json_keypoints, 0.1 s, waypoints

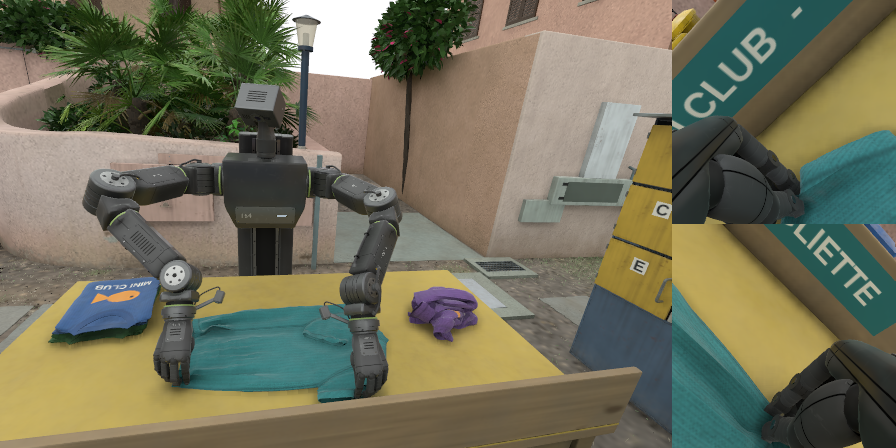R 639 -160 795, 2 0 -100, 100 2 2, 0, tips 13 33 105, 18 45 106, 3 44 106, -11 39 102, -24 40 92. L 726 189 801, 1 0 -100, -100 -1 -1, 0, tips 12 -35 105, 18 -44 106, 3 -41 106, -11 -38 103, -24 -40 92. Base. Camera 1211 4 1329, -92 21 -32, 19 98 7
{"right": {"points": [636.9, -160.1, 914.8, 628.8, -160.1, 794.7, 648.8, -159.8, 795.0], "thumb": [12.9, 32.9, 105.0], "index": [18.2, 45.4, 106.5], "middle": [3.1, 43.8, 106.1], "ring": [-10.9, 38.6, 102.3], "little": [-23.5, 39.5, 91.7]}, "left": {"points": [724.4, 188.6, 921.5, 716.1, 188.5, 801.4, 736.1, 188.8, 801.6], "thumb": [11.7, -34.6, 105.0], "index": [18.1, -43.6, 106.0], "middle": [2.6, -41.0, 105.9], "ring": [-10.6, -38.2, 102.5], "little": [-23.5, -40.0, 91.7]}, "base": [0.0, 0.0, 0.000]}

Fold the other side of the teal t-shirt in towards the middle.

{"right": {"points": [629.9, -161.8, 932.9, 622.6, -161.7, 812.8, 642.6, -161.5, 813.2], "thumb": [20.2, 77.1, 73.4], "index": [14.6, 16.4, 90.1], "middle": [4.1, 29.7, 98.1], "ring": [-10.8, 39.0, 102.2], "little": [-23.4, 40.4, 91.7]}, "left": {"points": [698.1, 191.0, 969.1, 690.7, 191.0, 848.9, 711.5, 191.2, 849.4], "thumb": [20.3, -78.8, 72.9], "index": [14.7, -15.8, 90.0], "middle": [5.2, -26.6, 97.1], "little": [-23.1, -40.4, 91.7]}, "base": [-0.6, 0.1, 0.000]}
